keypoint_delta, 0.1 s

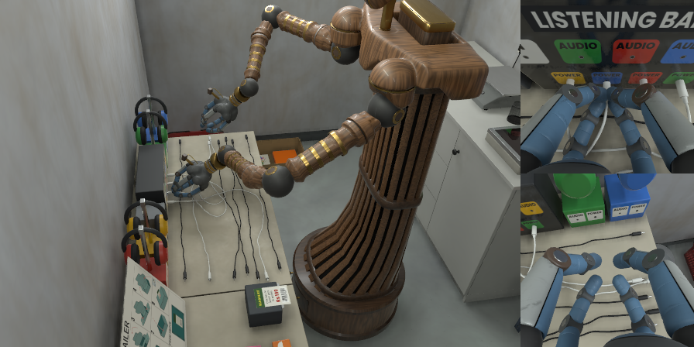R -240 1207 1834, -71 70 1, 51 50 70, 30, tips 0 -25 179, 25 0 179, 0 25 179, -25 0 179. L -352 1330 1509, -80 59 -12, -52 -57 63, 4, tips 0 10 178, 9 -1 176, 2 -14 179, -13 2 179. Base. Camera 1381, 0 63 77, 100 -1 0

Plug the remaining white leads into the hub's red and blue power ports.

R500500500502502503498498497t500499501i500500500m500500500r500500500 L492499498502502497498497503t500492496i490501494m498515491r514498492 B500500500
